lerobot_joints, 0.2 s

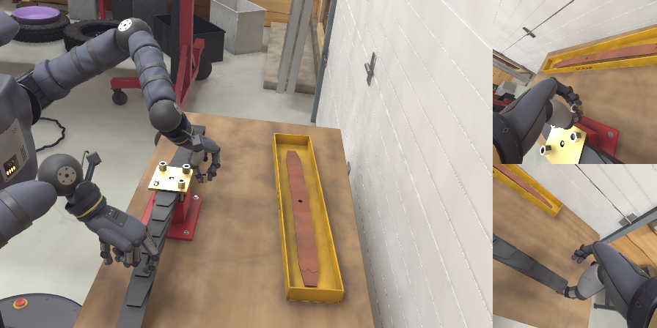R joints 96 70 -73 121 -105 85 -129, 491 -288 200, 0 0 -100, 100 0 0, 61, tips 15 9 125, 24 85 126, 6 85 126, -10 40 66, -22 39 60. L joints 123 13 -119 91 89 -87 117, 578 80 170, 2 0 -100, -70 -71 -1, 10, tips 16 -33 124, 24 -57 125, 6 -60 125, -10 -42 56, -22 -41 51. Torso joints 595. Base. Camera 731 -982 892, -4 85 -53, 99 10 8
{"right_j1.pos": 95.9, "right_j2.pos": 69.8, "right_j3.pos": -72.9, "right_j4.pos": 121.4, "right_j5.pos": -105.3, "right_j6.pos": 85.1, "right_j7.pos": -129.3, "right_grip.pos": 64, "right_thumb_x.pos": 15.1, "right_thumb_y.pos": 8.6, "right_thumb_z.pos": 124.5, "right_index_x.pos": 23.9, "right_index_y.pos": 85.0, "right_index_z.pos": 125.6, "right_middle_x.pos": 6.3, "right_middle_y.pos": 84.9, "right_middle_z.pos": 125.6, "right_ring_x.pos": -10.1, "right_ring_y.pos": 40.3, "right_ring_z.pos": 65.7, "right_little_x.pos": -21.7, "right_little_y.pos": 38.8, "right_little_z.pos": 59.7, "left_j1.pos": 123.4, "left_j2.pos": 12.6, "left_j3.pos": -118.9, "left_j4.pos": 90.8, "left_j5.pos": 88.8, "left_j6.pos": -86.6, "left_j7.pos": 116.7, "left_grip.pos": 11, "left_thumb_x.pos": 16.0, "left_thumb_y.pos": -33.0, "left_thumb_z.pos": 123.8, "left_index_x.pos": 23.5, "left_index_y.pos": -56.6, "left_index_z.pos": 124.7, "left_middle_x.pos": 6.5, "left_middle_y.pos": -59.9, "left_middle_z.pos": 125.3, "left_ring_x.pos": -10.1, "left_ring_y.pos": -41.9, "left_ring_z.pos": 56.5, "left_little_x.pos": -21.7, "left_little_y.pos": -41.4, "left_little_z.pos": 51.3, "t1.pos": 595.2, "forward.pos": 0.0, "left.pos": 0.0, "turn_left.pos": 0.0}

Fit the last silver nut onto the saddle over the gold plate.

{"right_j1.pos": 95.8, "right_j2.pos": 69.9, "right_j3.pos": -72.9, "right_j4.pos": 121.6, "right_j5.pos": -105.4, "right_j6.pos": 85.0, "right_j7.pos": -129.2, "right_grip.pos": 64, "right_thumb_x.pos": 15.2, "right_thumb_y.pos": 8.8, "right_thumb_z.pos": 124.5, "right_index_x.pos": 23.7, "right_index_y.pos": 84.5, "right_index_z.pos": 125.6, "right_middle_x.pos": 6.3, "right_middle_y.pos": 84.7, "right_middle_z.pos": 125.6, "right_ring_x.pos": -10.2, "right_ring_y.pos": 40.3, "right_ring_z.pos": 65.7, "right_little_x.pos": -21.0, "right_little_y.pos": 38.9, "right_little_z.pos": 59.1, "left_j1.pos": 124.6, "left_j2.pos": 7.3, "left_j3.pos": -118.0, "left_j4.pos": 88.4, "left_j5.pos": 103.7, "left_j6.pos": -101.0, "left_j7.pos": 141.2, "left_grip.pos": 0, "left_thumb_x.pos": 15.9, "left_thumb_y.pos": -49.5, "left_thumb_z.pos": 118.0, "left_index_x.pos": 22.3, "left_index_y.pos": -50.7, "left_index_z.pos": 122.6, "left_middle_x.pos": 5.8, "left_middle_y.pos": -48.8, "left_middle_z.pos": 120.2, "left_ring_x.pos": -10.1, "left_ring_y.pos": -43.4, "left_ring_z.pos": 55.7, "left_little_x.pos": -21.0, "left_little_y.pos": -40.6, "left_little_z.pos": 52.1, "t1.pos": 595.9, "forward.pos": 0.0, "left.pos": 0.0, "turn_left.pos": 0.0}
